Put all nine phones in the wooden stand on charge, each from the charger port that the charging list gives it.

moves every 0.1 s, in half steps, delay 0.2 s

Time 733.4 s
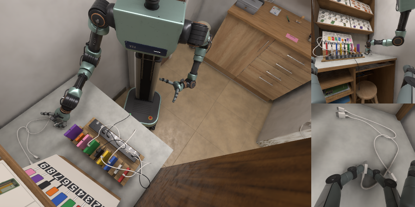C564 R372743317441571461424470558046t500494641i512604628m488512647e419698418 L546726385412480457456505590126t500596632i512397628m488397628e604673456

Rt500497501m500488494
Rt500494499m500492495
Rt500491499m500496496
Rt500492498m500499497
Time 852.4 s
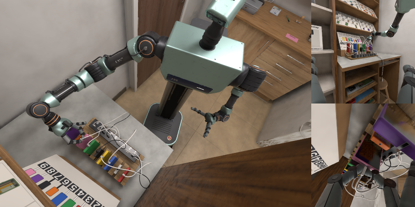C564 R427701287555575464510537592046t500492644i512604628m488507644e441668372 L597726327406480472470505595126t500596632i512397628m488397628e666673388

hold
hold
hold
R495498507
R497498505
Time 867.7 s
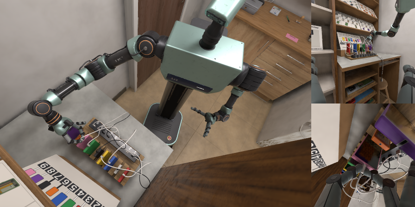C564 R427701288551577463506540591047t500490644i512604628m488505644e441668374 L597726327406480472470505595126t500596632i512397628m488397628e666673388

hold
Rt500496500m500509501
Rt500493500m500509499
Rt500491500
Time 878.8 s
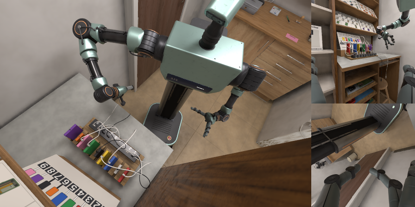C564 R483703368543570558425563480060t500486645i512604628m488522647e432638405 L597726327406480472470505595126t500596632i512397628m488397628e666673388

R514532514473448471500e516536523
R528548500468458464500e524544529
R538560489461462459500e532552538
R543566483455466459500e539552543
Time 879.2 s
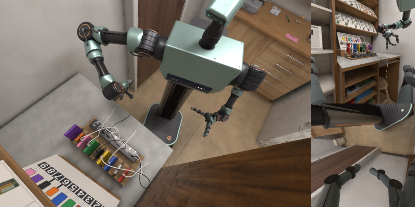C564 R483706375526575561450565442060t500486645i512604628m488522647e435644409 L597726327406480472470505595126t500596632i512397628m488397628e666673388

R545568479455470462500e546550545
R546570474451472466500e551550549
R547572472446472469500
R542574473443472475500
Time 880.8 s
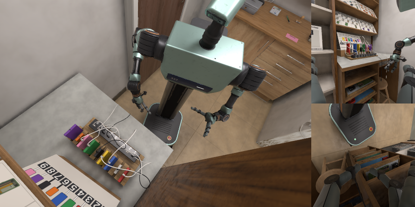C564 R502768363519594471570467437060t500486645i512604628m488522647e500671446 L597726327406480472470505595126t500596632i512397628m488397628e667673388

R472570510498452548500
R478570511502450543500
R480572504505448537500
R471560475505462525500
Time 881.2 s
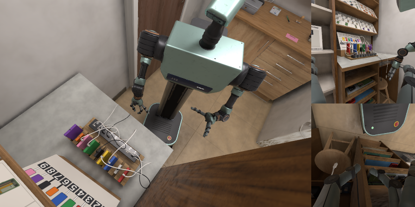C564 R494783364494594467594494466060t500486645i512604628m488522647e514677441 L597726327406480472470505595126t500596632i512397628m488397628e667673388

R459548448504478515500
R460530442502490506500
R470514455501498502500
R484504477
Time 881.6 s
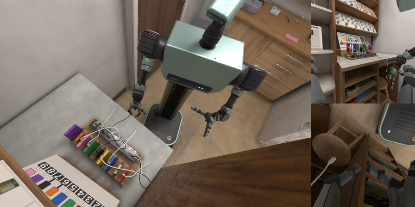C564 R487797359484593467599515495060t500486645i512604628m488522647e514686432 L597726327406480472470505595126t500596632i512397628m488397628e667673388

R495500494
R500500500500500500500
hold
Rt500505500m500499500
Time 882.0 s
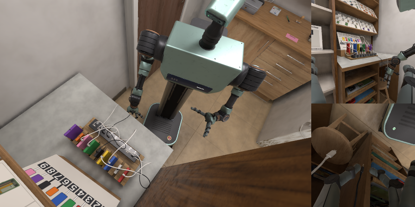C564 R483799353484593467599516496060t500486645i512604628m488522647e511690427 L597726327406480472471505595126t500596632i512397628m488397628e667673388

hold
hold
hold
hold
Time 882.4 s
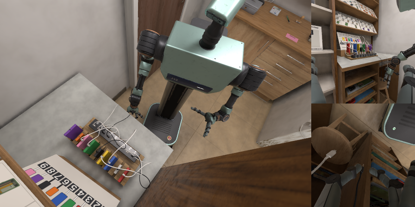C564 R483799353484593467599516496056t500489645i512604628m488522647e511690427 L597726327406480472470505595126t500596632i512397628m488397628e666673388

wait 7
R499500498
hold
hold
hold
R494510489497500500500
R492520481494500499500
R491518476
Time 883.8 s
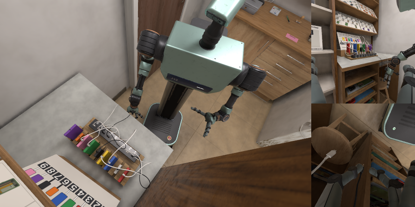C564 R483799353484593467599516496055t500491645i512604628m488521647e511690427 L597726327406480472470505595126t500596632i512397628m488397628e666673388

R491512479498500501500
R486508480
R487506485
R491502489
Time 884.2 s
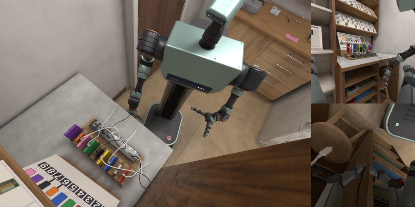C564 R481803348483592464599516496055t500491645i512604628m488521647e510693422 L597726327406480472470505595126t500596632i512397628m488397628e666673388

hold
R500500500
hold
Rm500491500
Rm500489500
Rm500488499
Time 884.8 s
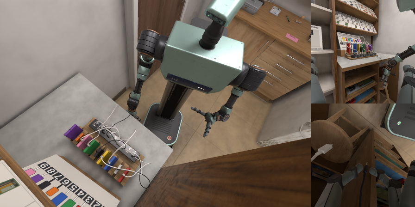C564 R480803347483592464599516496055t500491645i512604628m488521647e509694420 L597726327406480472470505595126t500596632i512397628m488397628e666673388

Rm500491499
Rm500493499
Rt500501500m500490497
Rt500503500m500488496
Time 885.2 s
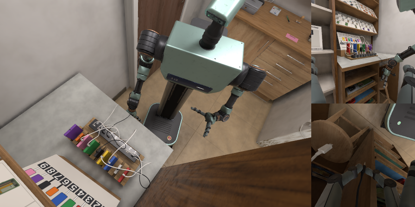C564 R480803347483592464599516496050t500490645i512604628m488511647e509694420 L597726327406480472470505595126t500596632i512397628m488397628e666673388

Rt500506499m500487495
Rt500510497m500487494
Rt500513493m500488493
Rt500514492m500490494
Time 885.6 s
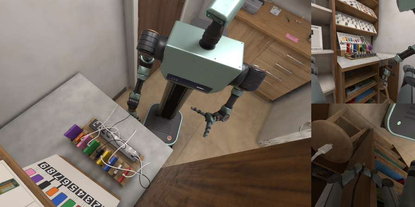C564 R480803347483592464599516496049t500488647i512604628m488506646e509694420 L597726327406480472470505595126t500596632i512397628m488397628e666673388

hold
hold
hold
hold
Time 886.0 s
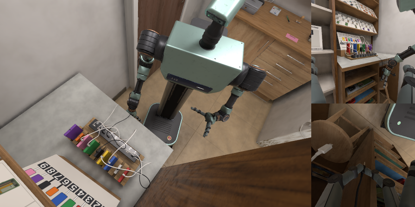C564 R480803347483592464599516496047t500492645i512604628m488508646e509694420 L597726327406480472470505595126t500596632i512397628m488397628e666673388

Rt500497502m500488494
Rm500486493
hold
Rt500505497m500489494
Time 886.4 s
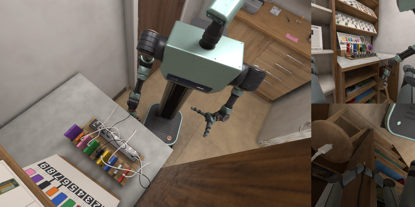C564 R480803347483592464599516496047t500492645i512604628m488509646e509694420 L597726327406480472470505595126t500596632i512397628m488397628e666673388

Rt500511494m500490494
Rt500513493m500490494
Rt500517492m500489494
hold
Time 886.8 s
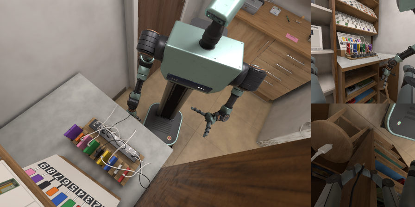C564 R480803347483592464599516496049t500488646i512604628m488504644e509694420 L597726327406480472470505595126t500596632i512397628m488397628e666673388

hold
Rt500500501
R504490507499502498500t500501500
R514474523499506496500t500504498
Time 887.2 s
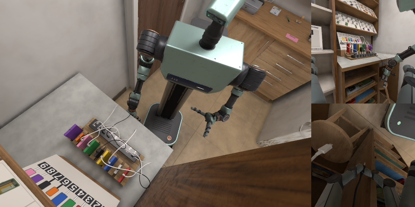C564 R480803347483592464599516496046t500492645i512604628m488507644e509694420 L597726327406480472470505595126t500596632i512397628m488397628e666673388

R525458542501516492500t500511494
R531446563502530483500t500513493m500488493
R533440571504542473500t500516492
R529436569506550466500
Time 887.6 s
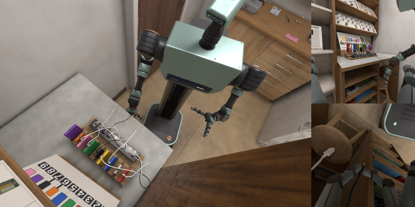C564 R483798351484592465599513490049t500488646i512604628m488505643e511690427 L597726327406480472470505595126t500596632i512397628m488397628e666673388

R522428555511550463500
R518414534514542460500
R519402513518526462500
R520400496520504468500
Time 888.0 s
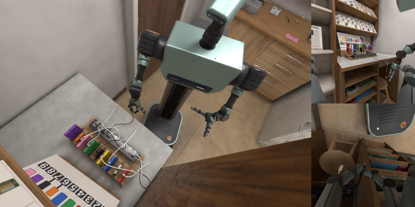C564 R489786365493596472592495461047t500491645i512604628m488507644e507678441 L597726327406480472470505595126t500596632i512397628m488397628e666673388

R521394488524486472500
R516394484525470477500
R504394483524458482500
R489394483524446488500
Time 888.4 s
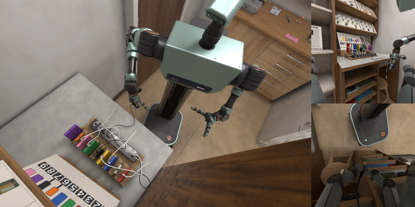C564 R494762368517598488583479448047t500491645i512604628m488507644e485668445 L597726327406480472470505595126t500596632i512397628m488397628e666673388

R466404481523440494500
R443412475521440501500
R432422468515448506500
R425428463511454507500
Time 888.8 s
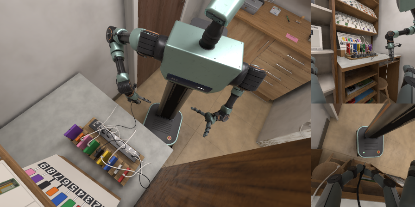C564 R493740365526596514595478478047t500491644i512604628m488507644e457662431 L597726327406480472470505595126t500596632i512397628m488397628e666673388

R423432460508460506500
R423434457505466506500
R426432458505470506500
R427430456502472506500
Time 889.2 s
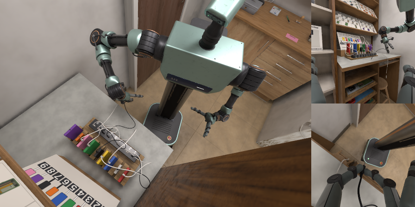C564 R477724358514595530598482510047t500491644i512604628m488507644e442656415 L597726327406480472470505595126t500596632i512397628m488397628e666673388

R432430455499476506500
R436428454497480503500
R439428452494480499500
R441428451492480499500
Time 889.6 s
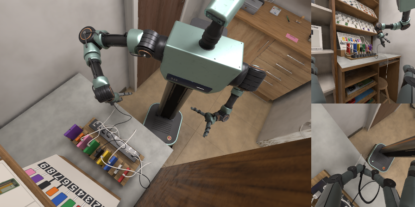C564 R460709349503594533594486530047t500492644i512604628m488507644e434647405 L597726327406480472470505595126t500596632i512397628m488397628e666673388

R443432444485482497500
R443438435478482495500
R446454425469482494500
R450476414461482494500
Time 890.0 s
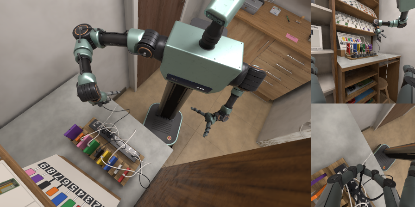C564 R449695340500596529590487542047t500492644i512604628m488507644e431639400 L597726327406480472470505595126t500596632i512397628m488397628e666673388

R451498410455486496500
R453516409452488498500
R453524412453490503500
R450528414454490507500
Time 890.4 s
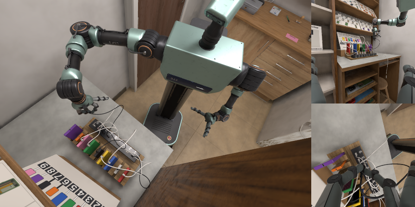C564 R436688320503600500582497557047t500492644i512604628m488507644e430634399 L597726327406480472470505595126t500596632i512397628m488397628e666673388

R449536423456492510500
R452546436462494511500
R468550459476496509500
R487550482
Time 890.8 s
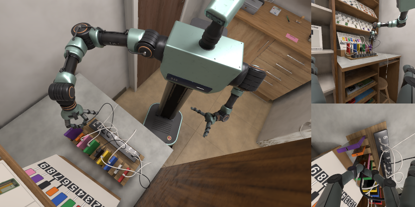C564 R424694301501595467577520560046t500492644i512604628m488507644e431639399 L597726327406480472470505595126t500596632i512397628m488397628e667673388

R501538494
hold
R504502502
hold
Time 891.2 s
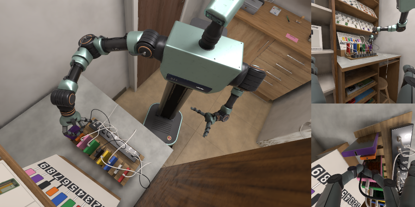C564 R419704295498591458575529559046t500492644i512604628m488507644e435653398 L597726327406480472470505595126t500596632i512397628m488397628e667673388

hold
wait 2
R503498500
hold
hold
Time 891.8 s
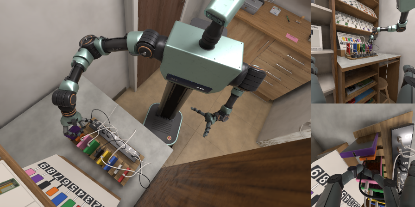C564 R420704295498591458575529559046t500492644i512604628m488507644e435653398 L597726327406480472470505595126t500596632i512397628m488397628e666673388

R501504502499500496500
R501510502500500490500
R500512500500500490500
R499510498501500492500
R500508500
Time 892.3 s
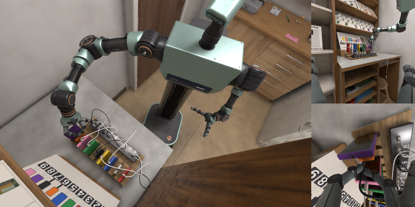C564 R420706296502591458576526559046t500492644i512604628m488507644e435654398 L597726327406480472470505595126t500596632i512397628m488397628e666673388

R503506500
R501506502500500500500
R501506502
R501508502
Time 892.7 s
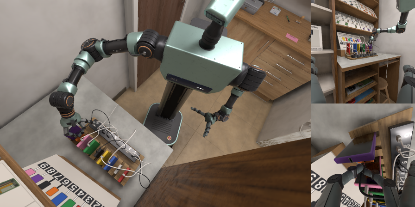C564 R420708295504591458577524559046t500492644i512604628m488507644e436657397 L597726327406480472470505595126t500596632i512397628m488397628e666673388

R503508500
R503508500
R501510502
R500510500
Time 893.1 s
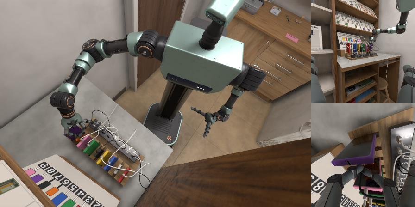C564 R420709295505591458577524559046t500492644i512604628m488507644e437658397 L597726327406480472470505595126t500596632i512397628m488397628e666673388

R500512500
R501514502
R501514502t500501501
R500516500t500503499
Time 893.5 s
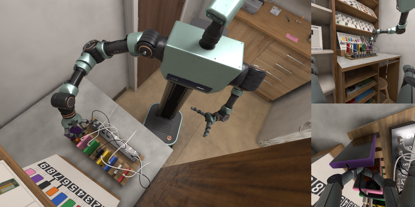C564 R420711295504590457577524559046t500492644i512604628m488507643e437660396 L597726327406480472470505595126t500596632i512397628m488397628e666673388

R500516500t500507497
R500512500t500514493
Rt500517492
Rt500520491
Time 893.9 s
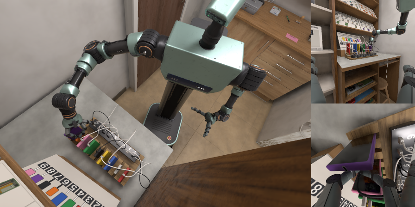C564 R420712295504590457577524559048t500488646i512604628m488504642e438661396 L597726327406480472470505595126t500596632i512397628m488397628e666673388

hold
R500506500
R501502502
R501500502
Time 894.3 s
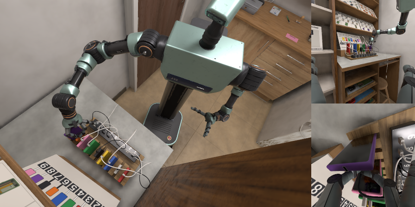C564 R420712295504590457577525559047t500491645i512604628m488506643e438661396 L597726327406480472470505595126t500596632i512397628m488397628e666673388

hold
hold
Rt500493501m500505501
Rt500489502m500509499
Rt500486502
